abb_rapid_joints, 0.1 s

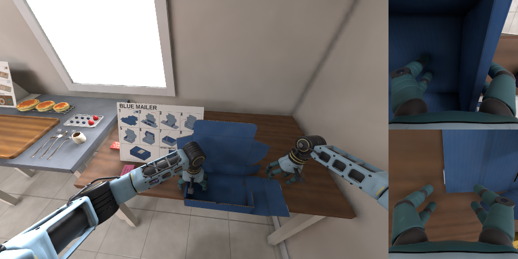R joints 58 56 -74 74 -96 73 108, 509 -351 812, -1 15 -99, 4 99 14, 69, tips 19 -43 131, 19 43 131, -19 43 131, -19 -43 131. L joints 45 14 -65 84 44 -95 -35, 450 34 797, 0 2 -100, 5 100 2, 83, tips 19 50 131, 19 -49 131, -19 -50 131, -19 50 131. Torso joints 713. Base. Head 4 42. Camera 135 5 1420, 74 5 -67, 7 -100 0
T_ROB_R: MoveAbsJ [58.3,55.7,-74.2,74.4,-95.7,73.3,108.2], vmax, fine, tool0;
T_ROB_R: g_MoveTo 69.5;
T_ROB_R: Set_thumb [18.6,-42.8,130.7];
T_ROB_R: Set_index [18.6,42.9,130.9];
T_ROB_R: Set_middle [-18.6,43.1,131.1];
T_ROB_R: Set_ring [-18.6,-42.6,130.9];
T_ROB_L: MoveAbsJ [44.6,13.8,-64.6,83.6,44.5,-95.1,-35.1], vmax, fine, tool0;
T_ROB_L: g_MoveTo 82.8;
T_ROB_L: Set_thumb [19.0,49.7,130.7];
T_ROB_L: Set_index [18.6,-49.3,131.0];
T_ROB_L: Set_middle [-18.6,-49.6,130.9];
T_ROB_L: Set_ring [-18.6,49.6,131.3];
Set_torso [713.4];
Set_base [0.0,0.0,0.0];
Set_head [4.0,42.2];

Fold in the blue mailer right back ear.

T_ROB_R: MoveAbsJ [64.4,39.6,-73.9,47.2,-96.0,75.8,97.0], vmax, fine, tool0;
T_ROB_R: g_MoveTo 69.3;
T_ROB_R: Set_index [18.6,42.6,130.9];
T_ROB_R: Set_middle [-18.6,44.1,131.6];
T_ROB_R: Set_ring [-18.6,-42.6,130.8];
T_ROB_L: MoveAbsJ [44.8,12.9,-65.7,82.2,43.3,-95.2,-34.6], vmax, fine, tool0;
T_ROB_L: g_MoveTo 86.1;
T_ROB_L: Set_thumb [18.9,49.9,130.6];
T_ROB_L: Set_index [18.6,-52.8,131.7];
T_ROB_L: Set_middle [-18.6,-47.9,131.9];
T_ROB_L: Set_ring [-18.6,49.5,130.8];
Set_base [0.0,0.1,0.0];
